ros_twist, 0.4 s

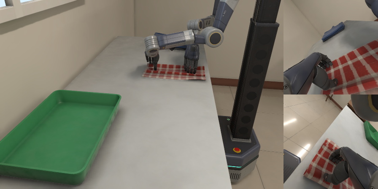R 255 193 22, -1 -16 -99, 4 99 -16, 47, tips 15 16 124, 21 77 125, 4 77 125, -13 79 121, -28 80 109. L 472 185 27, -2 -26 -97, -13 96 -25, 47, tips 15 -16 124, 21 -77 126, 4 -78 125, -13 -78 122, -28 -80 109. Base. Camera 341 1494 531, 14 -87 -47, -99 -16 0

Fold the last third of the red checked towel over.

right_twist: {linear: {x: 0.000, y: 0.031, z: 0.001}, angular: {x: 0.00, y: 0.00, z: 0.00}}
right_gripper: {position: 0.048}
right_thumb: {thumb_x: 0.000, thumb_y: 0.000, thumb_z: 0.000}
right_index: {index_x: 0.000, index_y: 0.000, index_z: 0.000}
right_middle: {middle_x: 0.002, middle_y: 0.003, middle_z: -0.001}
right_ring: {ring_x: 0.000, ring_y: 0.000, ring_z: 0.000}
right_little: {little_x: 0.000, little_y: 0.000, little_z: 0.000}
left_twist: {linear: {x: -0.001, y: 0.034, z: -0.002}, angular: {x: 0.00, y: 0.00, z: 0.00}}
left_gripper: {position: 0.048}
left_thumb: {thumb_x: 0.000, thumb_y: 0.000, thumb_z: 0.000}
left_index: {index_x: 0.000, index_y: 0.000, index_z: 0.000}
left_middle: {middle_x: 0.000, middle_y: 0.000, middle_z: 0.000}
left_ring: {ring_x: 0.000, ring_y: 0.000, ring_z: 0.000}
left_little: {little_x: 0.000, little_y: 0.000, little_z: 0.000}
cmd_vel: {linear: {x: 0.000, y: 0.000}, angular: {z: 0.000}}
